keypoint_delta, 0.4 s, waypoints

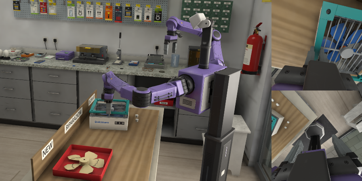R 268 336 2001, 0 100 0, 66 0 75, 94. L -136 651 1580, 0 100 0, 1 0 100, 17. Base. Camera 787, 1 31 95, 100 -5 0

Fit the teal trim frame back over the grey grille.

R500500500500500500500500500 L500509500499501483500501517 B500500500
